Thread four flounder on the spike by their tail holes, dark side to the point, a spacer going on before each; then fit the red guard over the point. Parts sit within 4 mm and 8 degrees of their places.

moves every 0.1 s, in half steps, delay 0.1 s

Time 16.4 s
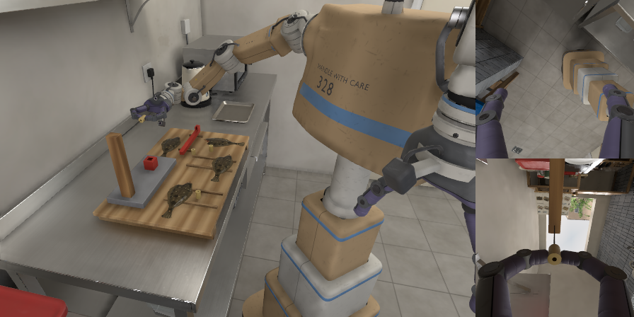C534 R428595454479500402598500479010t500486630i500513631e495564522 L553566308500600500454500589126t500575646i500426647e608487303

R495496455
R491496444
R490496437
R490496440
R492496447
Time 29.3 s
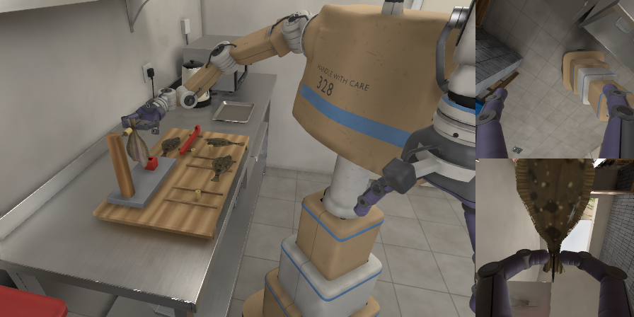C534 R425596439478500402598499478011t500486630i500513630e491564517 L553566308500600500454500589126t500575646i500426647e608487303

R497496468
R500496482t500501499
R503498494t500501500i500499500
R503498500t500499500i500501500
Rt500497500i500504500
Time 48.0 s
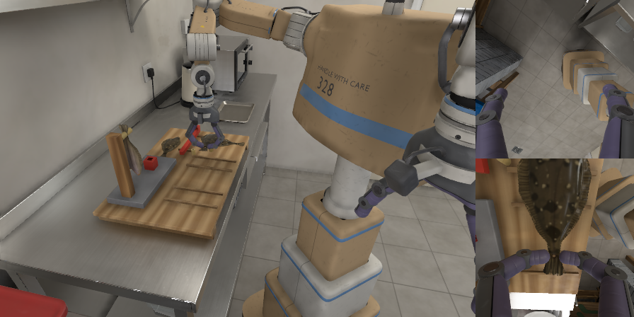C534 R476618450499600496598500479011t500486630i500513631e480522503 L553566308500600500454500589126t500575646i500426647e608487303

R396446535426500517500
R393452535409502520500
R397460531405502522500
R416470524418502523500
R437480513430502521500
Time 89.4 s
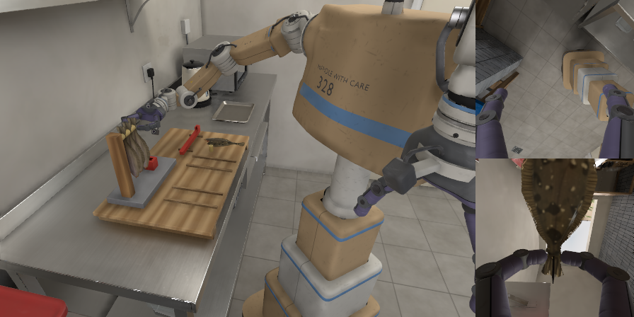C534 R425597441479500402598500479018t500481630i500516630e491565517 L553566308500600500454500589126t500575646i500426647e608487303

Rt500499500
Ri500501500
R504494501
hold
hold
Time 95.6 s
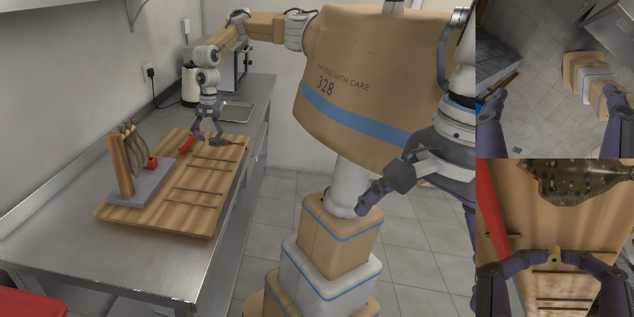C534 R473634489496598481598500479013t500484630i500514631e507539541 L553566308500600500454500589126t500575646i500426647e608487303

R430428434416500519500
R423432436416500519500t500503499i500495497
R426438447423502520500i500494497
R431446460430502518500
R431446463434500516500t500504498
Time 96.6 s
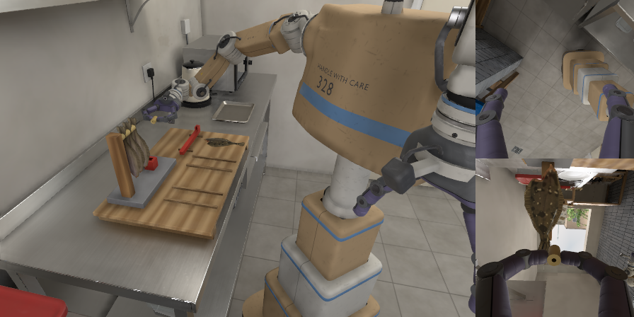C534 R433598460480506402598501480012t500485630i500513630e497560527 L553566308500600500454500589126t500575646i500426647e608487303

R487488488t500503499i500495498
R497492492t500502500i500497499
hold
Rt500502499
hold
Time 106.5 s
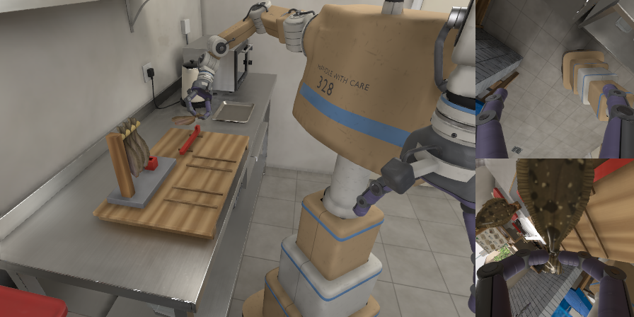C534 R462610491485559421568564535011t500485630i500512630e524536550 L553566308500600500454500589126t500575646i500426647e607487303

R443478462456518480500
R457482470467512483500
R466484472471508485500
R471484469469506483500
R474484463468506482500
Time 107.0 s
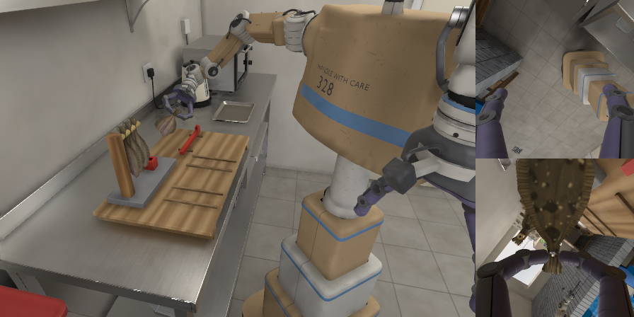C534 R446604481481530406582557501011t500485630i500512630e507544541 L553566308500600500454500589126t500575646i500426647e608487303

R465480447463508469500
R443474422453512450500
R442474415457512440500
R455478422472508445500
R470482438484504461500
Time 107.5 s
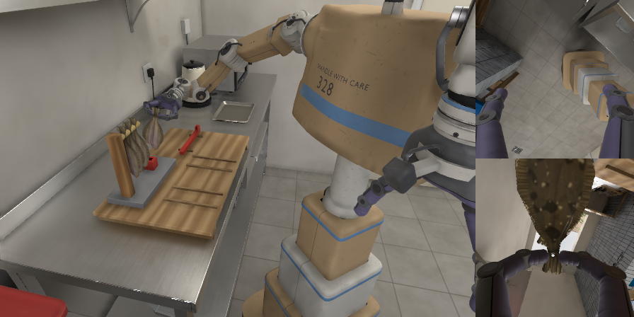C534 R435599468480505402595527482011t500485630i500512630e498565526 L553566308500600500454500589126t500575646i500426647e608487303

R485488463493502481500
R496494480498502493500
R501496493500500497500
hold
hold
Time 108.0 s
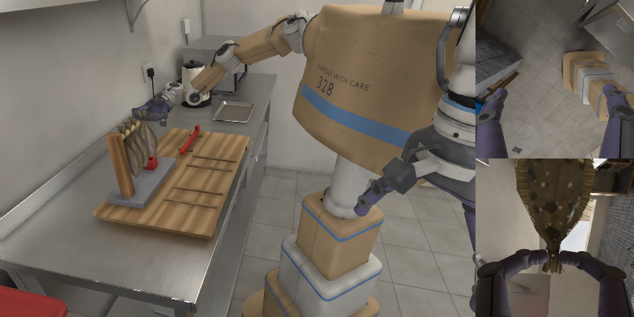C534 R428596456479500402598500479011t500485630i500512630e495565523 L553566308500600500454500589126t500575646i500426647e608487303

hold
R503496497
R502496491
R502496489
R502496489
R501496487
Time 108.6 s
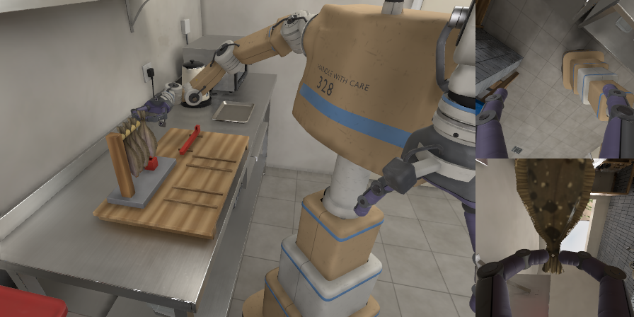C534 R428596455479500402598500479011t500485630i500512630e495565522 L553566308500600500454500589126t500575646i500426647e608487303

R501496487
R502498489
R502498489
R501496487
R501494487
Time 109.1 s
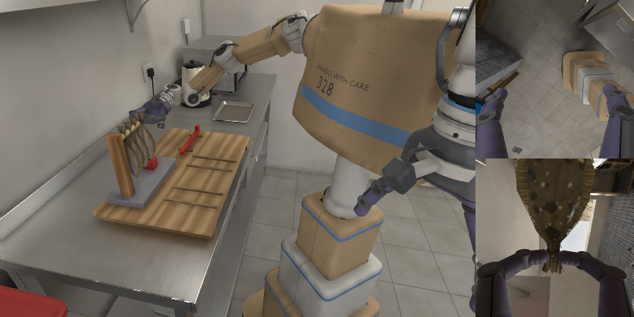C534 R428596452479500402598500479011t500485630i500512630e494565521 L553566308500600500454500589126t500575646i500426647e608487303

R501496487
R501496490
R503496494
hold
hold
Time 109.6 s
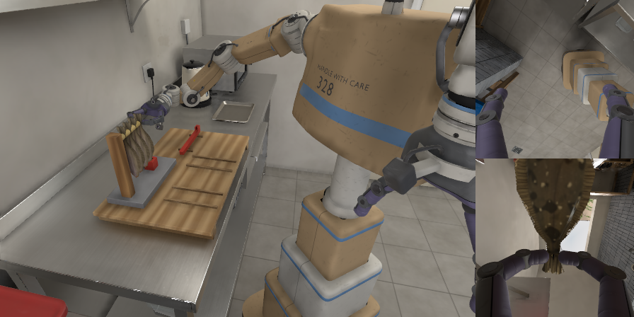C534 R427596449479500402598500479011t500485630i500512630e493564520 L553566308500600500454500589126t500575646i500426647e608487303

R503498497
R503498494
R501496493
R502498491i500496499
Rt500501500i500499500
R503500497t500499500i500501500
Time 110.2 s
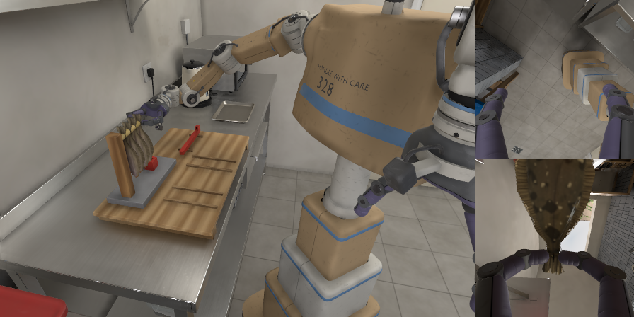C534 R427596448479500402598500479011t500485630i500512630e493564520 L553566308500600500454500589126t500575646i500426647e608487303

Rt500496500i500503500
Rt500494500i500506500
Rt500494500i500508500
Rt500498500i500506500
hold
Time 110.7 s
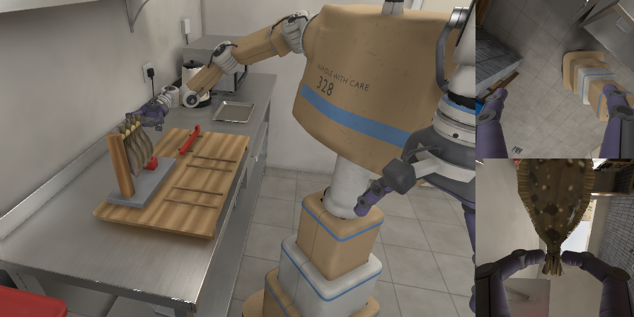C534 R426597448479500402598500479021t500479630i500517630e493565519 L553566308500600500454500589126t500575646i500426647e608487303

Ri500501500
R506494500
hold
hold
hold
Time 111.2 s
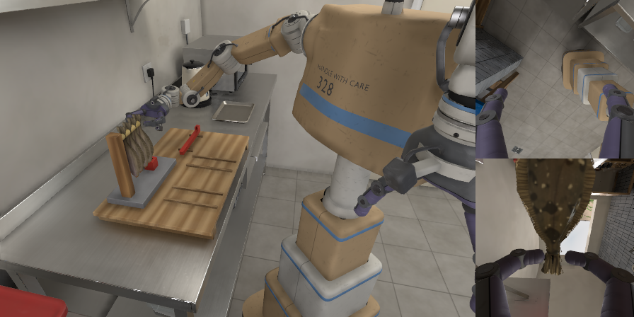C534 R427596448479500402598500479024t500479630i500520631e493564520 L553566308500600500454500589126t500575646i500426647e608487303

R506494511
R510494522501500496500
R513498536502502480500
R518500546502502462500
R521504551505506437500
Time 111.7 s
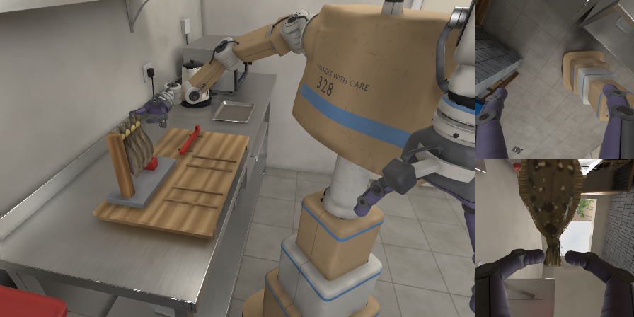C534 R428597454478503403597491478024t500479630i500520631e494562523 L553566308500600500454500589126t500575646i500426647e608487303

R524510554508510416500
R528518552511514405500
R531522555510520399500
R535526563510528396500
R539532573511536395500
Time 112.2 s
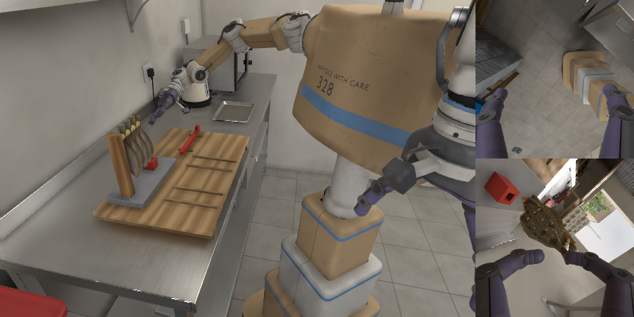C534 R434601467478526406564431466024t500479630i500520631e501548536 L553566308500600500454500589126t500575646i500426647e608487303

R544536583512542397500
R546538592513546402500
R548542599513552404500
R547544604513558407500
R545546605515564411500
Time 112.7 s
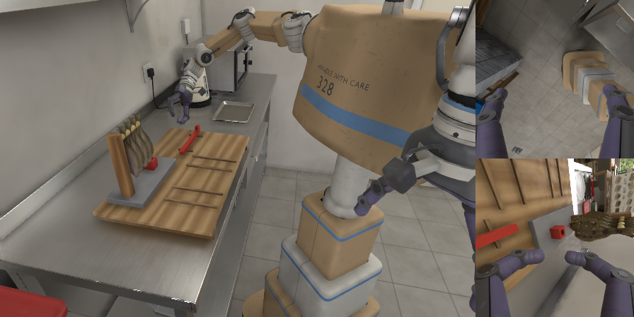C534 R446614493481558421458422453024t500479630i500520631e511540544 L553566308500600500454500589126t500575646i500426647e608487303

R544548604517570416500
R542548597519574423500
R536548586518574430500
R528546568515568441500
R521540548513554455500
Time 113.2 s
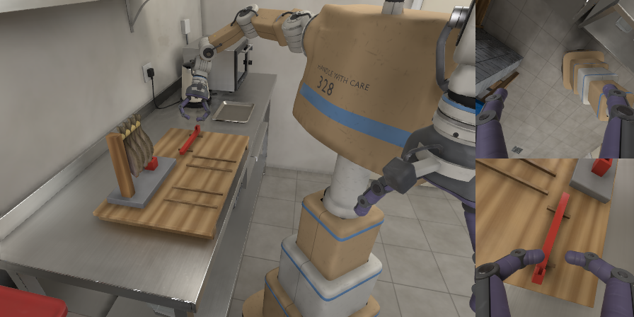C534 R456628520486581443402482498024t500479630i500520631e514538546 L553566308500600500454500589126t500575646i500426647e608487303

R513530530511536472500
R509520516508522485500
hold
R504498501501502499500
R503496500
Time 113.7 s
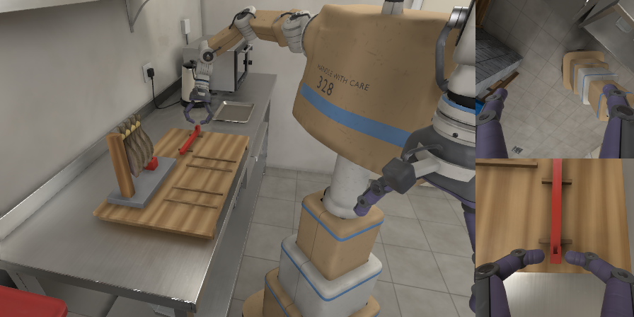C534 R459635526489586451402500522024t500479630i500520631e513539545 L553566308500600500454500589126t500575646i500426647e608487303

hold
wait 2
R501498499
R500498497
hold
hold
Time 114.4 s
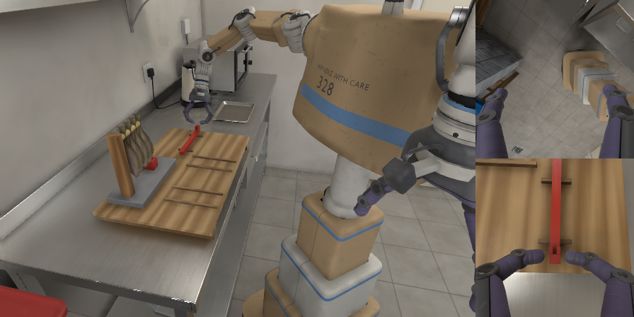C534 R458635526489587451402500522024t500479630i500520631e512540545 L553566308500600500454500589126t500575646i500426647e608487303

hold
R504502498
R504510498
R504522498
R503528500
R501530499500498500500
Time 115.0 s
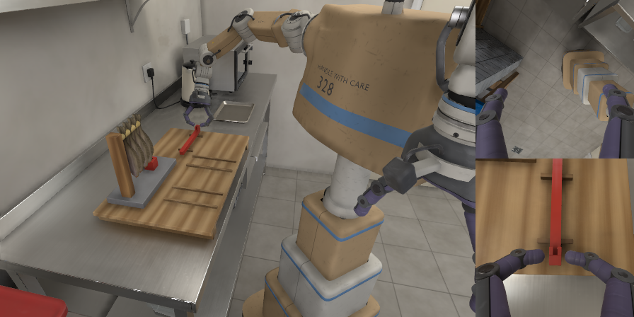C534 R458639526489587451402500522024t500479630i500520631e511541544 L553566308500600500454500589126t500575646i500426647e608487303

R504526498
R504518498t500503499i500496499
R503508500t500501500i500499500
R503502500t500502499i500497499
Rt500499500i500500501
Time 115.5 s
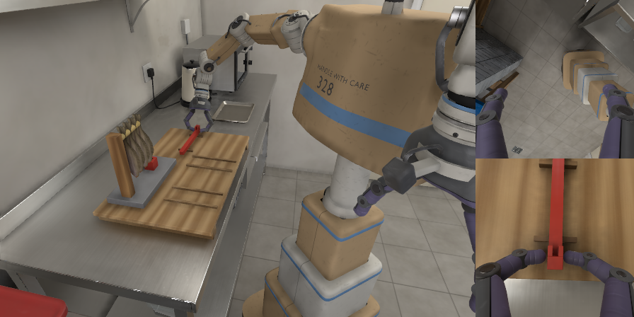C534 R458644526490587451402500521021t500481630i500518630e508544542 L553566308500600500454500589126t500575646i500426647e608487303

Rt500500501
Rt500504501i500496501
Ri500495500
Rt500505500i500494500
Rt500504500i500494500
Rt500500498i500497498
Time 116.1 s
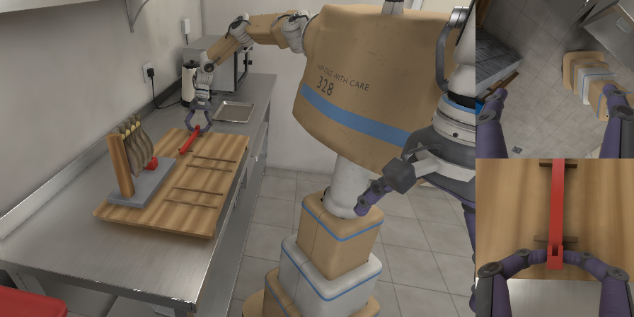C534 R458644526490587451402500521013t500485631i500514631e508545542 L553566308500600500454500589126t500575646i500426647e608487303

Rt500501498i500495497
hold
Rt500504499i500495498
Rt500504499
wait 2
R503488497
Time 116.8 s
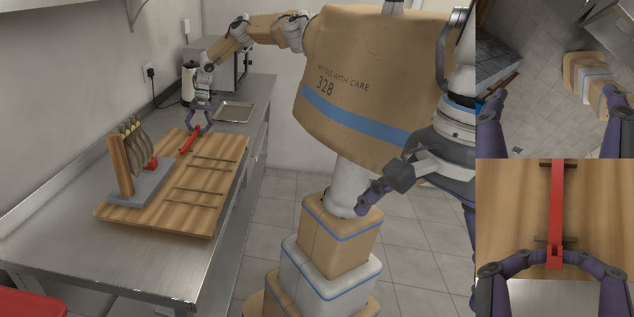C534 R458644526490587451402500521012t500485630i500513631e508545542 L553566308500600500454500589126t500575646i500426647e608487303

R503478497
R501462493
R499446489
R500426479500502500500
R497410470
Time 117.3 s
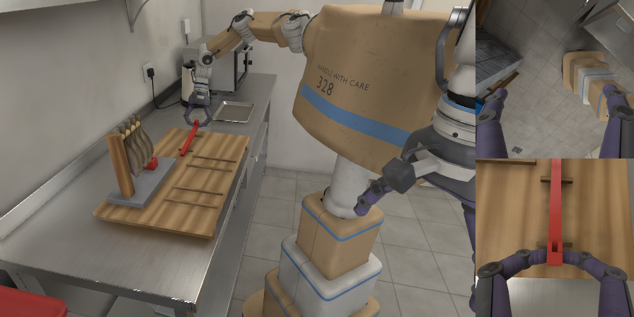C534 R458637525489587451402500521012t500485630i500513631e511541544 L553566308500600500454500589126t500575646i500426647e608487303

R495400458
R491398444
R488402430
R486412423
R483418417496498499500
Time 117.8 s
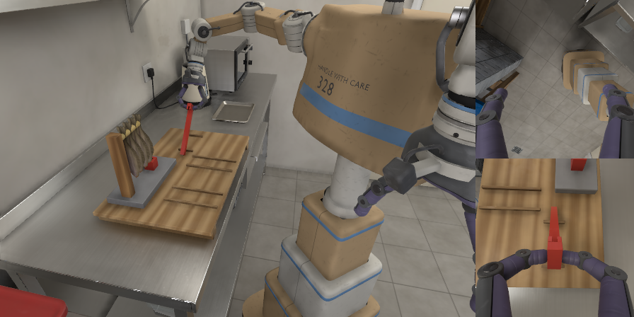C534 R455610510489587452402499522012t500485630i500513631e517534547 L553566308500600500454500589126t500575646i500426647e607487303

R481422416490498502500
R472424421473500506500
R462426426457500509500
R448438429438500515500
R437450433426500517500
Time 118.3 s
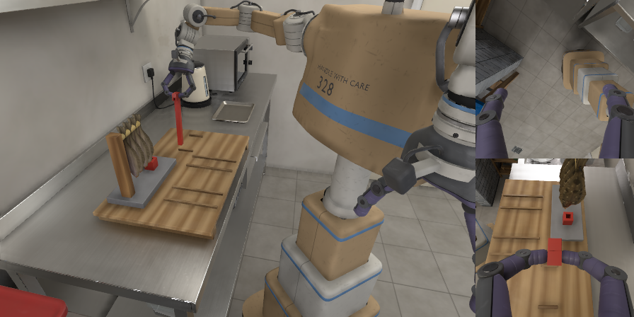C534 R446590489485573433402500522012t500485630i500513631e512535545 L553566308500600500454500589126t500575646i500426647e608487303

R436464437427500518500
R444480439437500516500
R463490451454502512500
R484496467472502507500
R496498483485502505500
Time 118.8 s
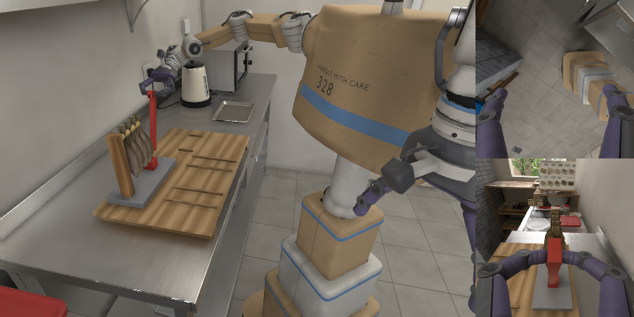C534 R432583472479527406402500522012t500485630i500513631e507541541 L553566308500600500454500589126t500575646i500426647e608487303

R503498494
hold
hold
R501498493
R499496483503500500500t500506497i500490494
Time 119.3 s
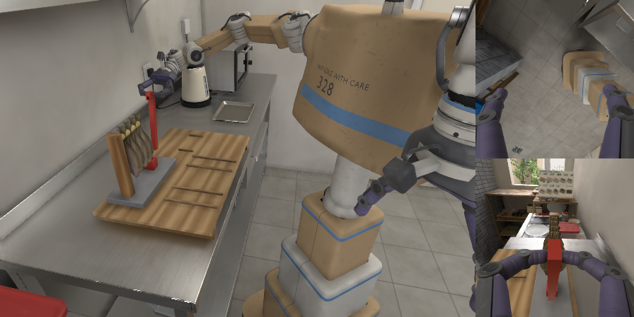C534 R431583471478523405402500522012t500485630i500513631e506543540 L553566308500600500454500589126t500575646i500426647e608487303

R497496470508500500500t500510494i500484490
R495496461513500498500t500513492i500480487
R493498451515502498500
R492500447517502496500t500512493
R494502449517500496500
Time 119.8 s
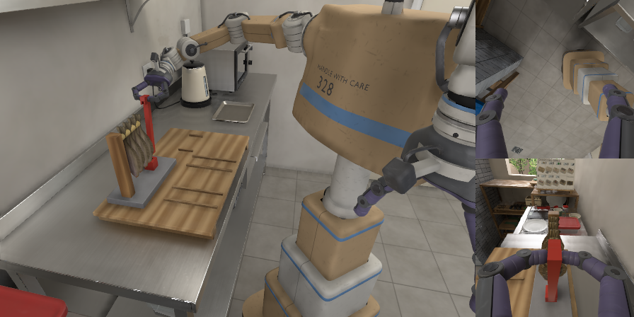C534 R429583463478530407403499523011t500486630i500513630e503542538 L553566308500600500454500589126t500575646i500426647e608487303

R495504458515500498500
R497502470511500499500
R499500480
R502498491503502500500
hold
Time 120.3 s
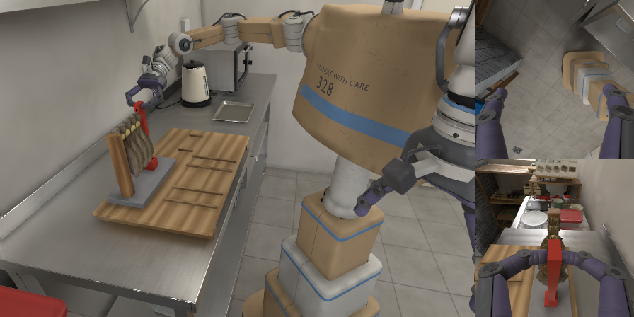C534 R427585453479541411403499522011t500486630i500513630e498542534 L553566308500600500454500589126t500575646i500426647e608487303

R503496500500500500500
hold
hold
hold
R504498498
R505502497
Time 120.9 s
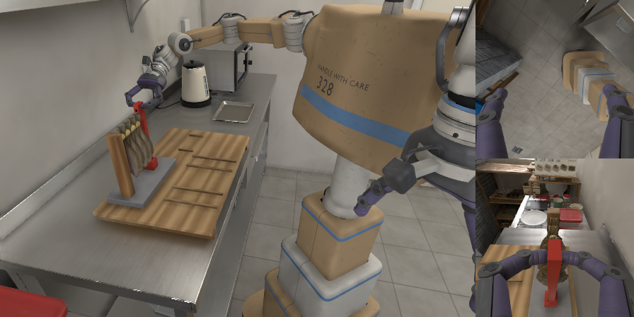C534 R427585453479541411403499523011t500486630i500513630e498542534 L553566308500600500454500589126t500575646i500426647e608487303

R505506497
R504508498
R503508500
R503506500
R504508498
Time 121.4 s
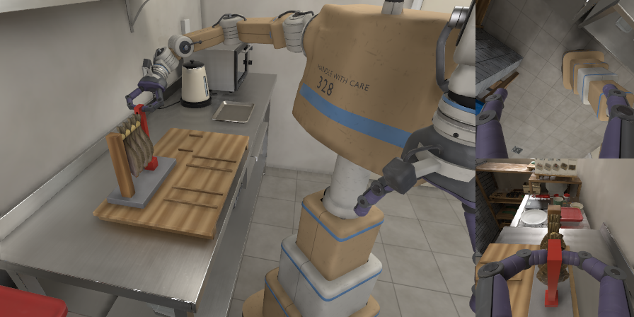C534 R427587452479541411403499523011t500486630i500513630e497543533 L553566308500600500454500589126t500575646i500426647e608487303

R504508498
R503508500
R503508500
R503508500
R503508500
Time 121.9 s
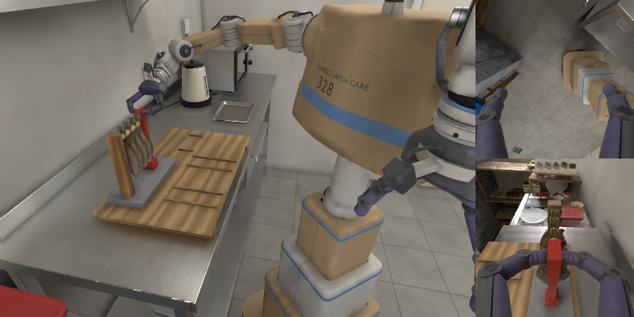C534 R427591452479541411403499523011t500486630i500513630e497544533 L553566308500600500454500589126t500575646i500426647e608487303

R503508500
R503506500
R504506498
R504508498
R504508498
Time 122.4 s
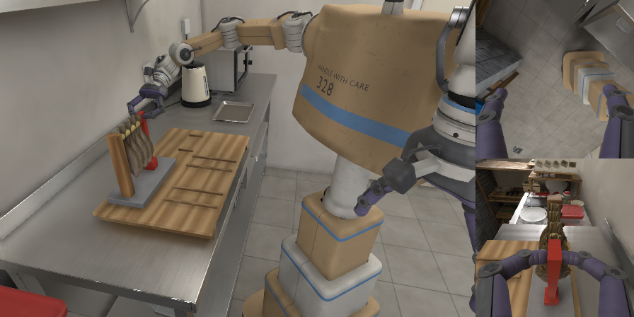C534 R427594452479541411403499523011t500486630i500513630e497545532 L553566308500600500454500589126t500575646i500426647e608487303

R503504500
R503500500
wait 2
Rt500509495i500485491
Rt500503498i500494497
Rt500499500i500501500
Rt500497500i500503500
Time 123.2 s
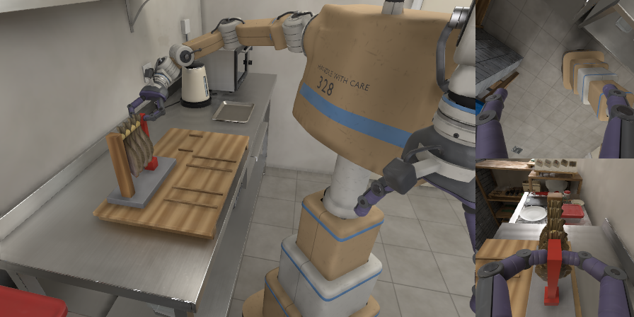C534 R427595452479541411403499523011t500485630i500513630e497546532 L553566308500600500454500589126t500575646i500426647e608487303

Rt500495500i500505500
Rt500493500i500508500
Rt500495500i500506500
Rt500498500
Ri500501500
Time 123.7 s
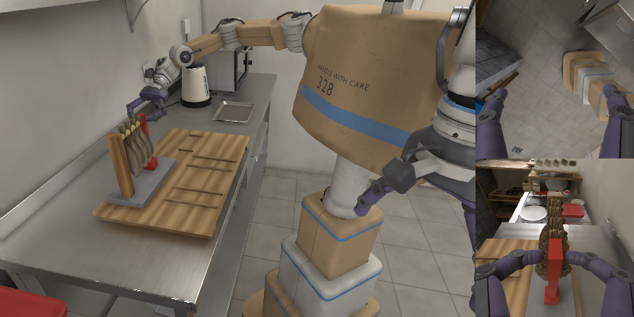C534 R427595452479541411403499523026t500478630i500521631e497546532 L553566308500600500454500589126t500575646i500426647e608487303

hold
hold
hold
R504494501t500495500i500505500
R506492508
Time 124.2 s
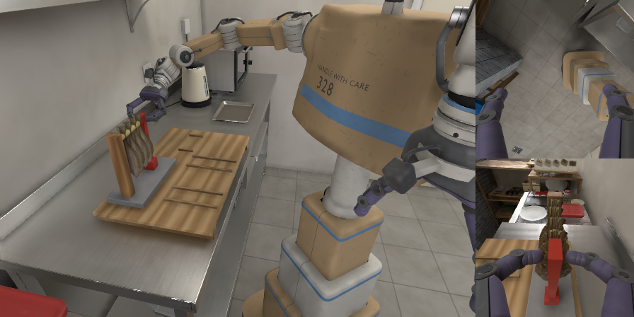C534 R427595452479541411403499523026t500478630i500521631e497546532 L553566308500600500454500589126t500575646i500426647e608487303

R508492518
R512488538
R516482554
R519478568
R521476578
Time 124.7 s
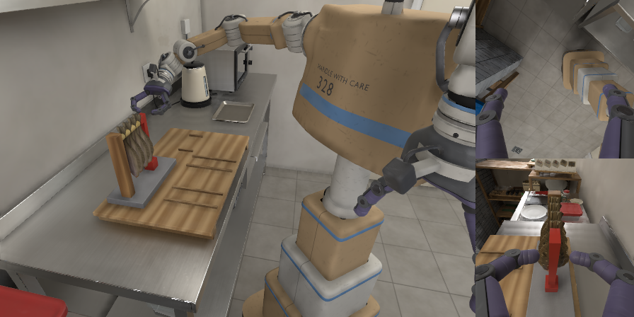C534 R429593462478541411403499523036t500473630i500526631e500544536 L553566308500600500454500589126t500575646i500426647e608487303

R519478574
R517480561
R512484543
R510488525
R506494511
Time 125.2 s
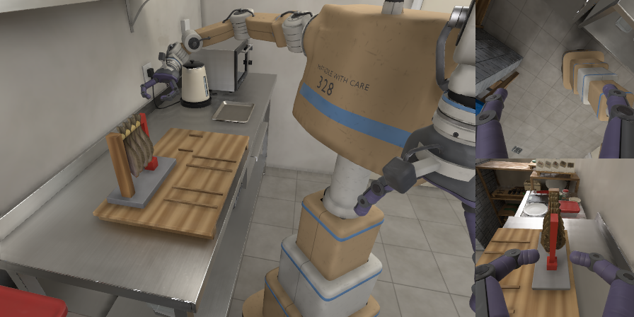C534 R433588478478541411403499523036t500473630i500526631e507540542 L553566308500600500454500589126t500575646i500426647e608487303

hold
hold
R504496498
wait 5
R506496500
hold
hold
